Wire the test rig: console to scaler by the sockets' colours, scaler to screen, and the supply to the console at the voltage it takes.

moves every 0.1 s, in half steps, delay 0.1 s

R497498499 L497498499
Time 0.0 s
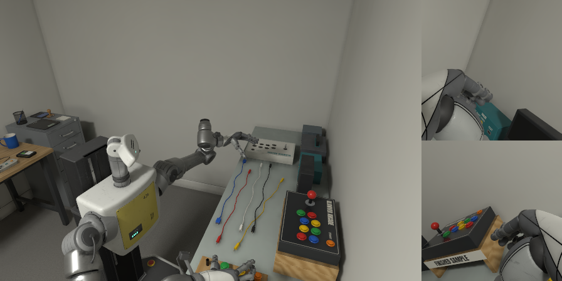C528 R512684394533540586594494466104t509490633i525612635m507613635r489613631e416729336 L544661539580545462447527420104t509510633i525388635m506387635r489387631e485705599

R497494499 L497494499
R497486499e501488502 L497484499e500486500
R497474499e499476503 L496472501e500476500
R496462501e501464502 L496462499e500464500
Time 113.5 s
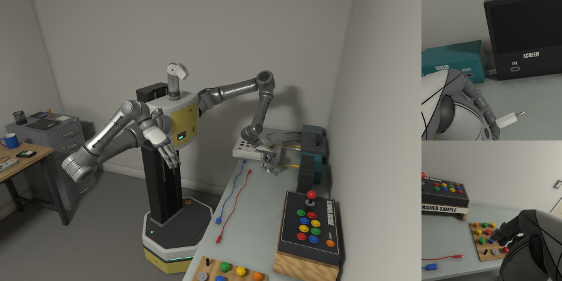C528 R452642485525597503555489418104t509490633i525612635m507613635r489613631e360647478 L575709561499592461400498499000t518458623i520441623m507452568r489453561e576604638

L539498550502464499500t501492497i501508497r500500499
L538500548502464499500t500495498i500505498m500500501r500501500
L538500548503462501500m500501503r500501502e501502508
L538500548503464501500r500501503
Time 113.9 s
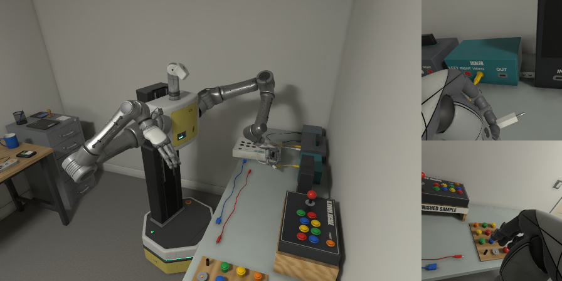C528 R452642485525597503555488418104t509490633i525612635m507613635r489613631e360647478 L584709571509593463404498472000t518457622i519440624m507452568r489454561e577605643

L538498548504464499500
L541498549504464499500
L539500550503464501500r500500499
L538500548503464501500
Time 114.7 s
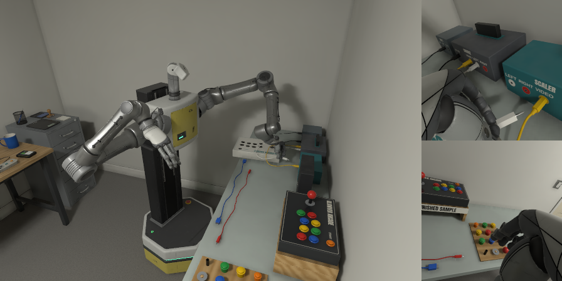C528 R452642485525597503555488418104t509490633i525612635m507613635r489613631e360647478 L602709592525594476432499426000t518457623i519440624m507453571r489455562e578607650

L530500538502470499500e503510501
L527500535502470499500e503510503
L526504527502472499500e504512494
L526512520502474499500
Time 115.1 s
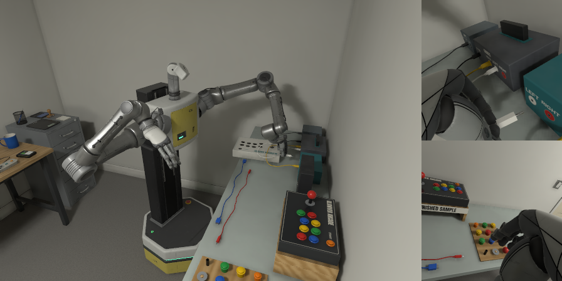C528 R452642485525597503555488418104t509490633i525612635m507613635r489613631e360647479 L609709600529594483451499413000t518457623i519440624m507453571r489455562e578609651

L527520512500478500500
L527528503500484500500
L521530499500490500500
L516526498500494500500r500500501
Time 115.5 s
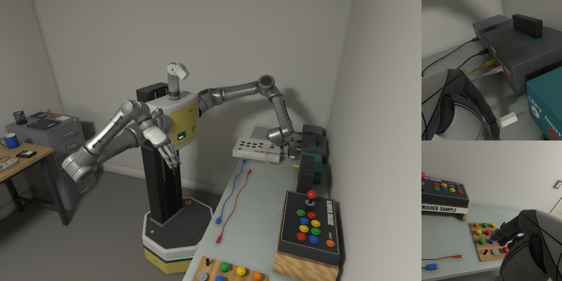C528 R452642485525597503555488417104t509490633i525612635m507613635r489613631e360647479 L615714601531594488465500406000t518457623i519440624m507453571r489455562e579613649

L510516499500496500500
hold
hold
hold
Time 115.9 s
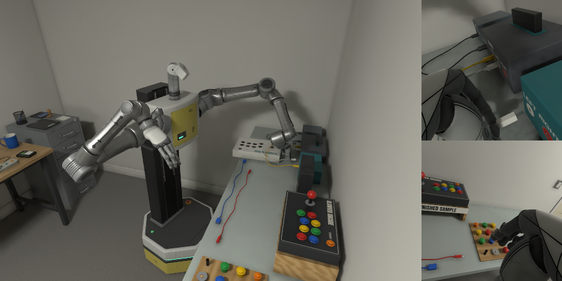C528 R452642485525597503555488418104t509490633i525612635m507613635r489613631e360647479 L616717601531594489467500405000t518457623i519440624m507453571r489454563e580617646

hold
L502498499500502500500
L504496499501502502500
L504494501501504502500
L504494501501504502500
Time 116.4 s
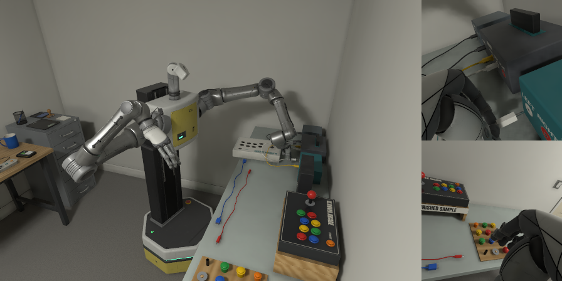C528 R452642485525597503555488418104t509490633i525612635m507613635r489613631e360647479 L617717601530595489466500406000t518457623i519440624m507453571r489454563e580617646

L504496499
L506496498501502502500
L506498500
L506498500
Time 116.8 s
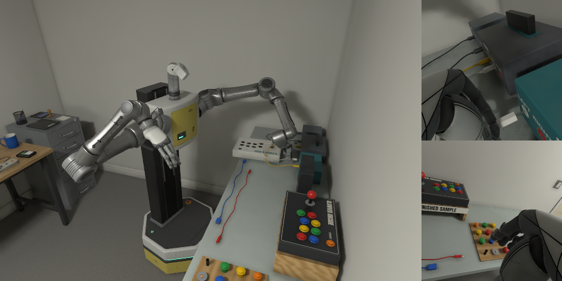C528 R452642485525597503555488418104t509490633i525612635m507613635r489613631e360647479 L618716600529595489464500407000t518457623i519440624m507453571r489454563e580616646

L504498501
L504498501
hold
Lr500500499
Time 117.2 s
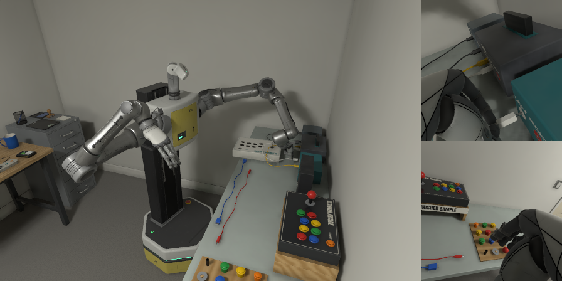C528 R452642485525597503555488418104t509490633i525612635m507613635r489613631e360647479 L619716600529595489464500407000t518457623i519440624m507453571r489454563e580617646

hold
Lr499500500
L503500501m500500501r500500501
L506498500m500500502r500501502
L511498496
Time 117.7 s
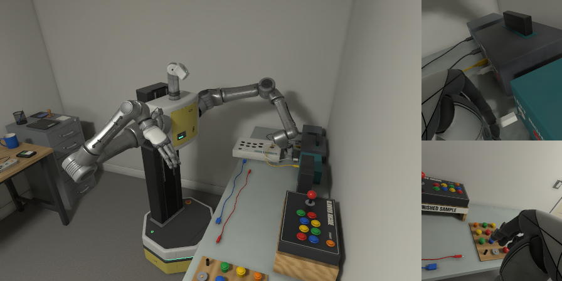C528 R452642485525597503555488418104t509490633i525612635m507613635r489613631e360647479 L619716600529595489464500407000t518457622i519440624m507453571r489455563e580617646

L513498495
L514500497m499500501r500500501
L518498496
L519498493
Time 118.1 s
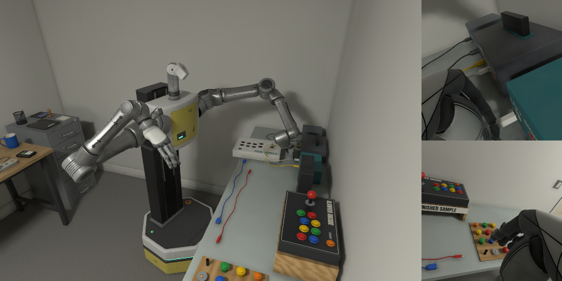C528 R452642485525597503555488418104t509490633i525612635m507613635r489613631e360647479 L621716599528595490464500407000t518457622i519440624m507453573r489455565e580617645

hold
hold
L508498499
L504498501m500500501
L502498499t500498499i500502498m500500502r500500502
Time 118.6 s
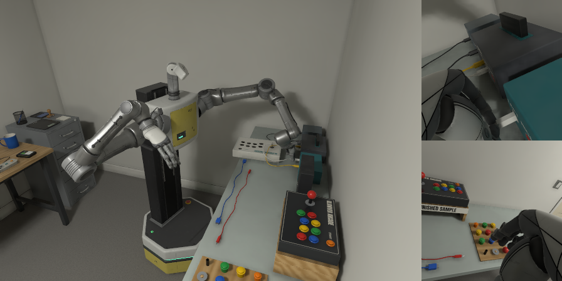C528 R452642485525597503555488418104t509490633i525612635m507613635r489613631e360646478 L622716599528595490464500407000t518458622i519440624m507453573r489455565e580618645

L500498500t499505500i500496499r500501504
L498498501t498509500i499492500m500500502r500501506
L497498503t498510500i499491500m500500502
L495498504m500500502
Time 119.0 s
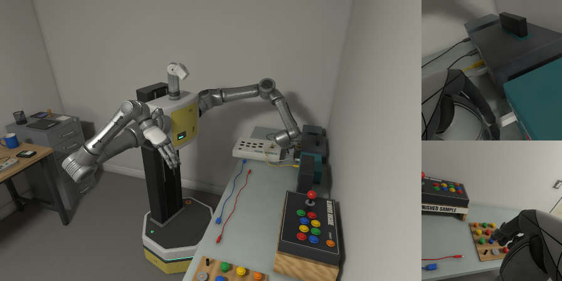C528 R452642485525597503555489417104t509490633i525612635m507613635r489613631e360647479 L622716598529595489464500407000t518461622i519437623m507453575r489456569e580617645

L493494505t500503500i500498500m500500502
L495484504m500500502
L495474504m500500502
L491460505m500500502
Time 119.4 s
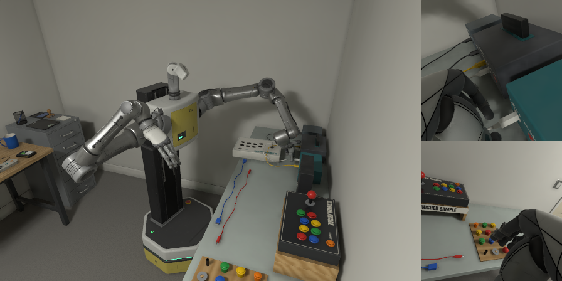C528 R452642485525597503555488417104t509490633i525612635m507613635r489613631e360647479 L621715599529595489464500407010t517468622i518431624m507453577r489456571e580616646

L484454503500498500500m500500502
L463462492499488498500m500500502
L443480482501474496500
L433494473502468495500e496502440
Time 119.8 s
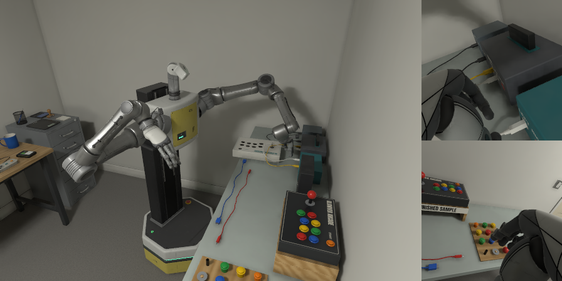C528 R452642485525597503555488418104t509490633i525612635m507613635r489613631e360647479 L617706599530595490467500405009t517468622i518431624m507453579r489456571e579611647

L434502468504464494500
L437504471504464494500
L441504476502464495500
L445504477502462495500
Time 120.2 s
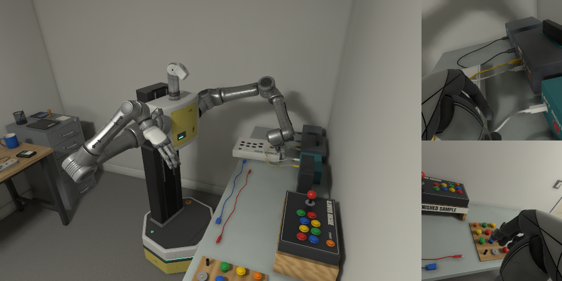C528 R452642484525597503555489417104t509490633i525612635m507613635r489613631e360647478 L603706593536593500492503400009t517468622i518431624m507453580r489456571e578613635

L450502478502462495500
L450502478502464495500
L450502478502464495500
L452500479502464495500e488512453
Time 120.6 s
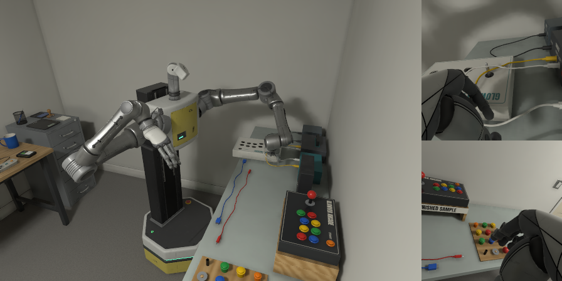C528 R452642485525597503555488417104t509490633i525612635m507613635r489613631e360647479 L593706588538592511517505402009t517468622i518431624m507453580r489456571e577618625

L453500481502464495500e485506452
L454500478502464495500e487512456
L454500478502464495500
L453500481502464495500
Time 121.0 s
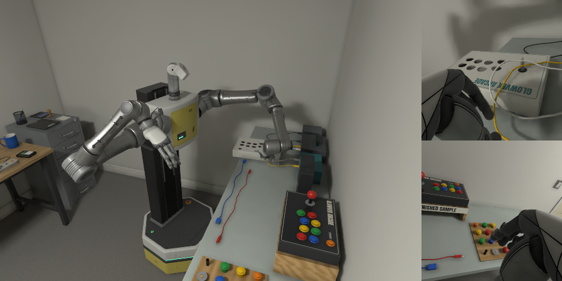C528 R452642485525597503555488417104t509490633i525612635m507613635r489613631e360646479 L581706583537589525547506412009t517468622i518431624m507453580r489456571e574620616

L453500481502464495500
L452500479502464495500
L452502479502466493500
L452506479500466494500
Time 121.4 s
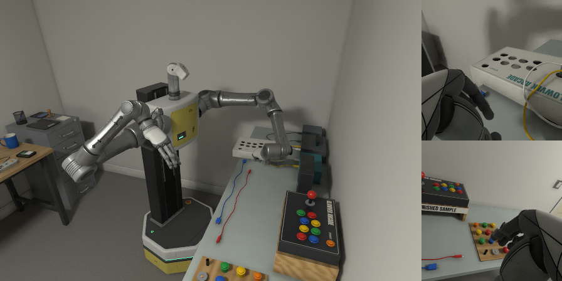C528 R452642485525597503555488417104t509490633i525612635m507613635r489613631e360646478 L572706579533587536567505426009t517468622i518431624m507453580r489456571e573624611

L450510479501468496500
L448512480501468496500
L450516479501470496500
L453518481501474497500
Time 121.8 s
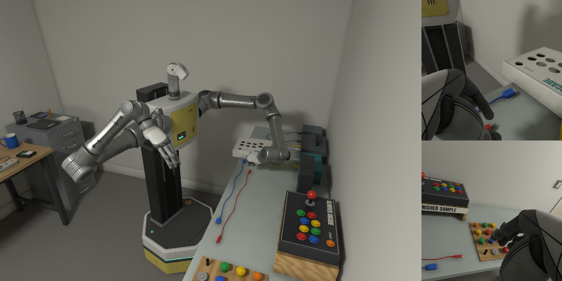C528 R452642485525597503555488417104t509490633i525612635m507613635r489613631e360646479 L561708574527585545583503445009t517468622i518431624m507453580r489456571e572628608

L457518481501476497500
L466514487501482497500
L474510492499486498500
L486504496
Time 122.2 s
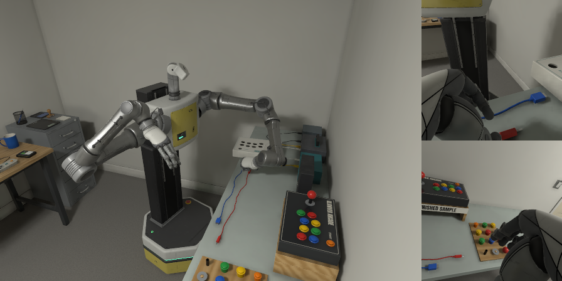C528 R452642485525597503555489417104t509490633i525612635m507613635r489613631e360646478 L550712569520584551593501463009t517468622i518431624m507453580r489456571e570633605

hold
hold
hold
L501510510
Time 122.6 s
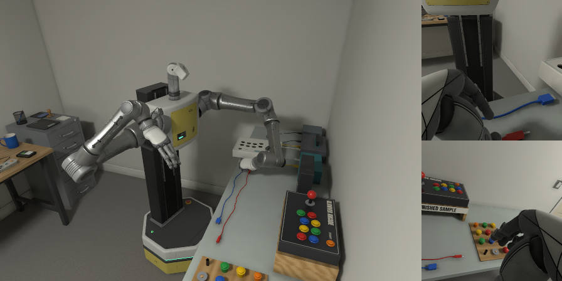C528 R452642485525597503555488418104t509490633i525612635m507613635r489613631e360646478 L548713568518584551594500466009t517468622i518431624m507453580r489456571e570634605

L503522516
L507530519
L507534519
L505532515
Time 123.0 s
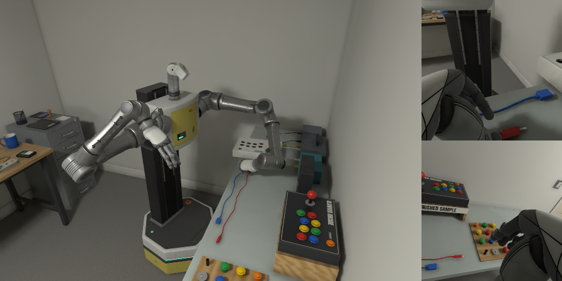C528 R452642485525597503555488418104t509490633i525612635m507613635r489613631e360646478 L549718571518584551594500466009t517468622i518431624m507453580r489456571e571636606

L501526510
L500520506
L499516504
hold
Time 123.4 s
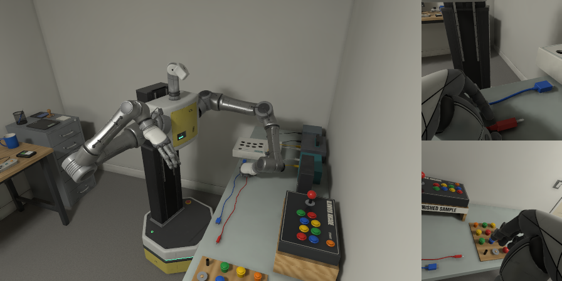C528 R452642485525597503555488417104t509490633i525612635m507613635r489613631e360646478 L549724573518584551594500466009t517468622i518431624m507453580r489456571e571640606

hold
Lt501498501i500503501
Lt501497501i500504501
Lt501496501
Lt501496500i500505500
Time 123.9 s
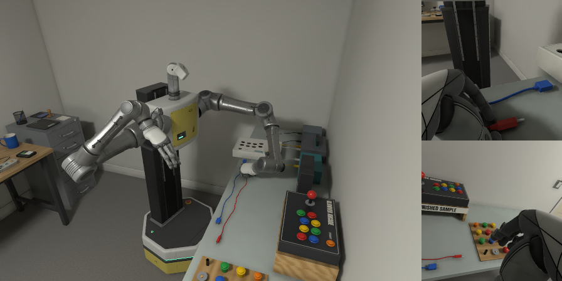C528 R452642485525597503555488418104t509490633i525612635m507613635r489613631e360646478 L549724573518584551594500466007t517466622i519433624m507453580r489456571e571640606

Lt501496500i500505500
Lt500496500i500505500
Lt500496501i500504501
Li500504501
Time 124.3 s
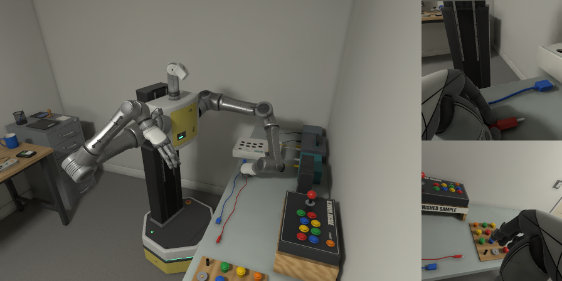C528 R452642485525597503555488417104t509490633i525612635m507613635r489613631e360646478 L549724573518584551594500466000t518462622i519439623m507453580r489456571e571640606

Lt500501500i499500500
Lt500497499i501503498m500500499r500500499
Lt500493497i501506496m500500497r500500497
Lt501491497i502508496m500500496
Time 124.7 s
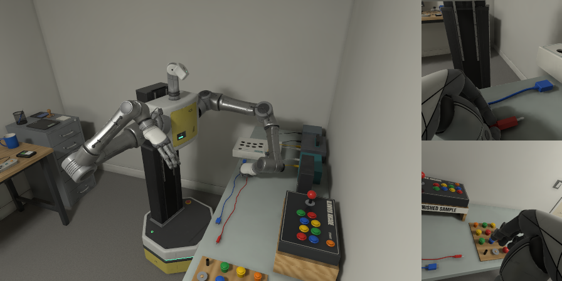C528 R452642485525597503555488418104t509490633i525612635m507613635r489613631e360646478 L549724573518584551594500466000t518461622i519441623m507453580r489456571e571640606

Lt501491497i502508496r500500497
Lt501491497m500500497r500500497
Lt501492498i501508496m500500497r500500497
Lt500492498m500500497r500500497
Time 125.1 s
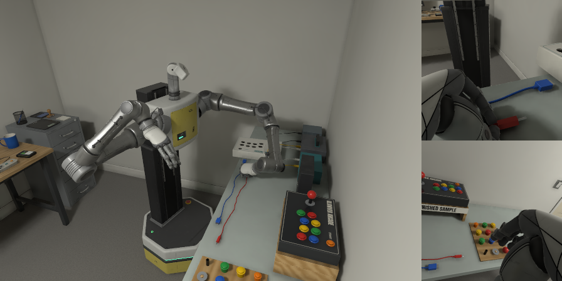C528 R452642485525597503555488418104t509490633i525612635m507613635r489613631e360646478 L549724573518584551594500466000t518459621i521442623m507453576r489456567e571640606

Lt500492498m500500497r500499497
L499498504
L499488504t501492498m500500497r500499497
L502472506500502500500t501493498i501507497m500500497r500499497
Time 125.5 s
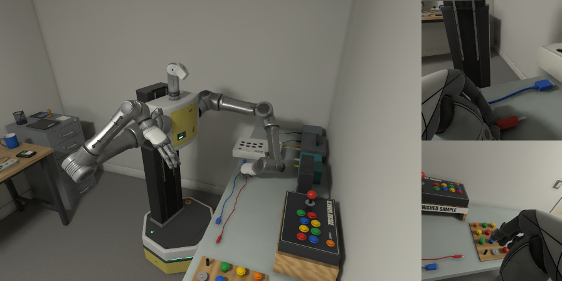C528 R452642485525597503555488417104t509490633i525612635m507613635r489613631e360646478 L549724573518584551594500466000t518459621i520442623m507453572r489455564e571640606

L506456506500506500500t500496499i500504498
L518444515503512503500t500497499i500504499m500499498r500499499e501460504
L533436527506520504500m500499500r500499501
L548438538508528504500t500496499r500500501
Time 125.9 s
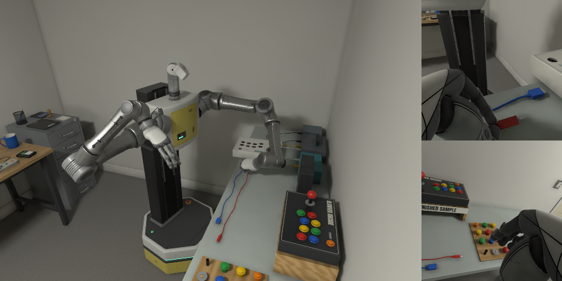C528 R452642485525597503555488418104t509490633i525612635m507613635r489613631e360646478 L551716574520584551592501461000t518459622i519442623m507453569r489454561e572634608

L559450547508534506500i501505498r500500501
L567466553509536507500t500495498m500500502r500501501
L570482554510538505500r500501502e499468509
L571494556510538505500m500500502e494462502
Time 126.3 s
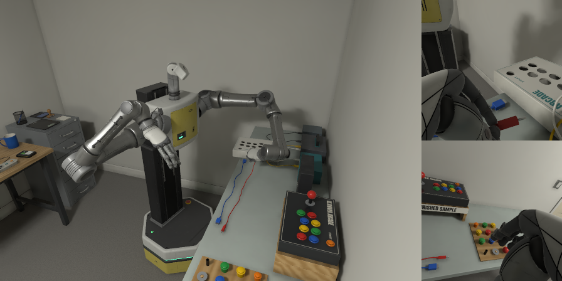C528 R452642485525597503555488418104t509490633i525612635m507613635r489613631e360646479 L564705583528582549580507441000t518459622i520442624m507452570r489454562e573625613

L571496556510536505500m500500502r500500502e499472509
L573498557508536506500e504482518
L573500557508538506500m500500502
L571500557508538506500
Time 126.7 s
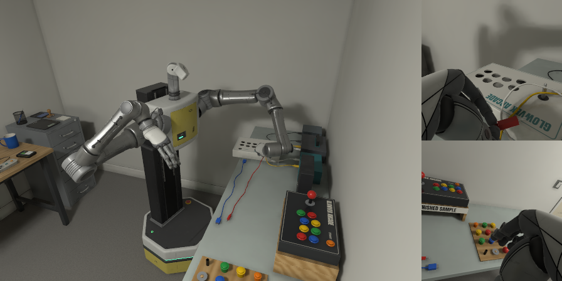C528 R452642484525597503555489417104t509490633i525612635m507613635r489613631e360646479 L580704594538581545561515422000t518459622i520442624m507452572r489455564e574618616

L571498557508538506500
L571498556508538506500
L573500555508536504500
L573500557510536503500
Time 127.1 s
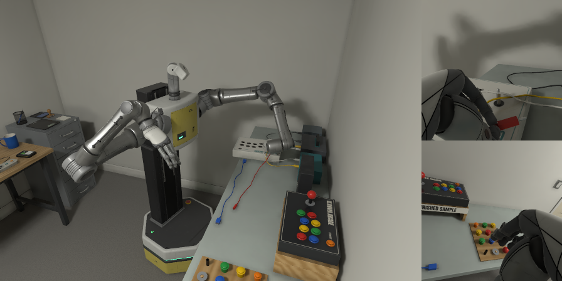C528 R452642485525597503555488418104t509490633i525612635m507613635r489613631e360647478 L596704606546581538536522409000t518459622i520442624m507452573r489455564e575614623

L571500556508536506500e508490542
L563498552508536506500
L557500548508534504500
L551500541506532504500
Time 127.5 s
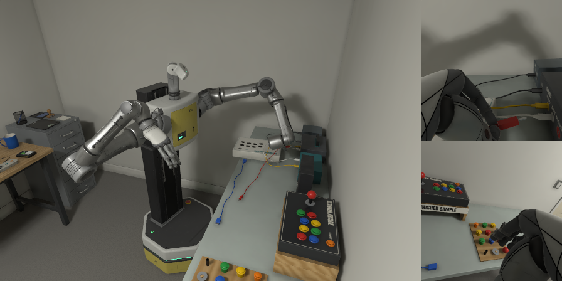C528 R452642485525597503555489418104t509490633i525612635m507613635r489613631e360647479 L612704617551581530510529405000t518459622i520442624m507452573r489455564e577611632

L544502535506530504500
L537514527506528504500e508510533
L526530518505522502500e513534531
L517538513503516501500e512542517
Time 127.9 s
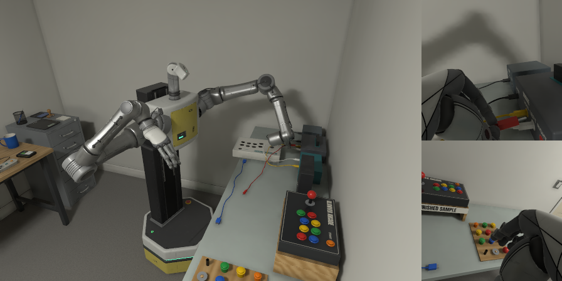C528 R452642485525597503555488418104t509490633i525612635m507613635r489613631e360647479 L622705624554581522488533406000t518459622i520442624m507452573r489455564e578610640

L511540507502510499500
L505536502500506500500r500501501
L502530499500506500500m500500499r500501500
L500520500t500495499r500500499
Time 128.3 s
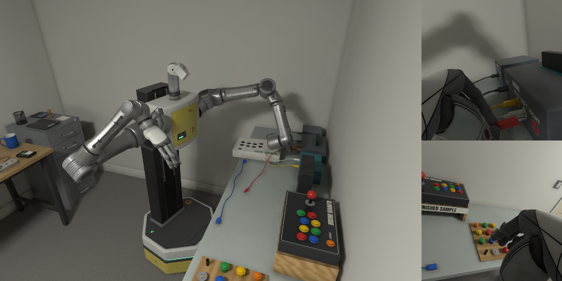C528 R452642485525597503555489418104t509490633i525612635m507613635r489613631e360647479 L625714625555581519480535408000t518459622i520442624m507452573r489455565e580617642

L499510503m500500498
Lr500499498
hold
hold
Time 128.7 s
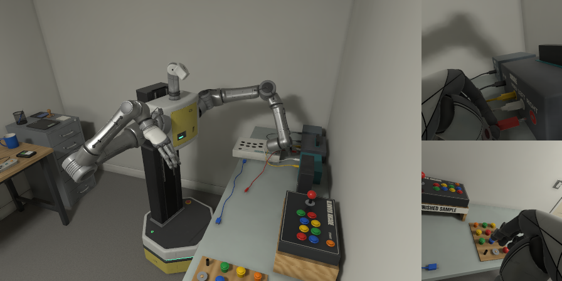C528 R452642485525597503555488418104t509490633i525612635m507613635r489613631e360647479 L625717625555581518478535409000t518459623i520442624m507452571r489455564e580619641

L503496501501502502500
L506496498501504502500e502506512
L506496498e503512516
L506498500500502500500t501495498i501506497m500500499e503510514
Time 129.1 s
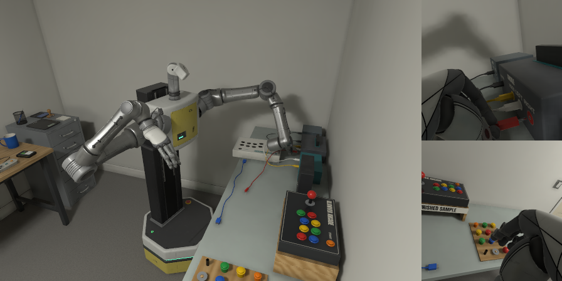C528 R452642485525597503555489418104t509490633i525612635m507613635r489613631e360647479 L625716624555582518477535409000t518459623i520442624m507452571r489455563e580619642

L508498499i501505497
L506498500
L506498498
L506498498
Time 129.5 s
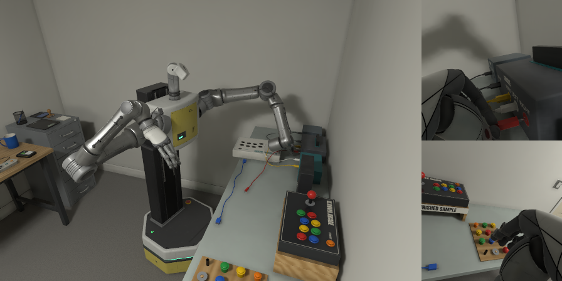C528 R452642485525597503555488418104t509490633i525612635m507613635r489613631e360647479 L627716624555582517476535410000t518459622i520442624m507452570r489455563e580620644

hold
Lt501494498i501506497
Lt501493498i501507497m500499499r500499499
Lt501492497i501508496m500499498r500499498
L503500501t501491496i502510495
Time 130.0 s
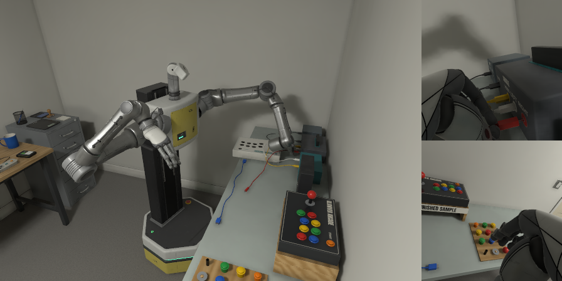C528 R452642485525597503555488418104t509490633i525612635m507613635r489613631e360647478 L628716623555582517476535410000t518459622i520442624m507452570r489454562e580620643

L506500500t501490496i502510495
L510500499t501490496m500500499
L513498495t501490496
L515498495t501490496
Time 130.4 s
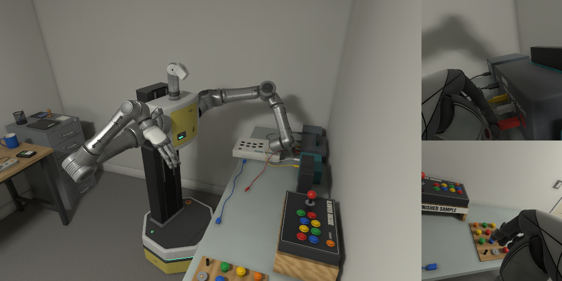C528 R452642485525597503555488418104t509490633i525612635m507613635r489613631e360647478 L628716623555582517476535410000t518459622i521443624m507451568r489454561e581621643

L517498494
L519500493
hold
L511498496
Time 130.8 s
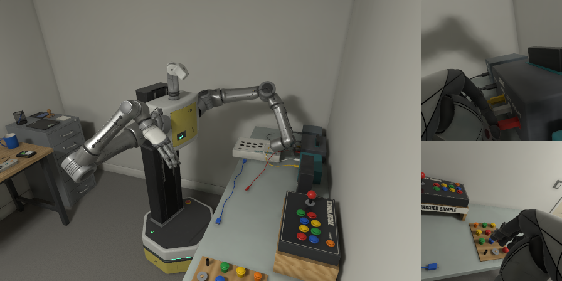C528 R452642485525597503555488418104t509490633i525612635m507613635r489613631e360646478 L630716623554582518476535410000t518459622i520443623m507451568r489454561e581621643

hold
hold
L508498497
L504498499t501490496
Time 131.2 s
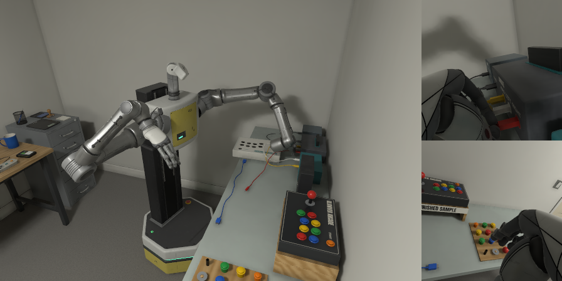C528 R452642485525597503555488418104t509490633i525612635m507613635r489613631e360646478 L630716623555582518476535410000t518459622i520443624m507451568r489454561e581621642

L503498501t500494498i500505497m500501503r500501502
L501498502t499502499i499496499m500501506r500502506
L498498501t499508500i498489500m500503509r500501508
L496498501t498509500i498488500m500500505r500501506
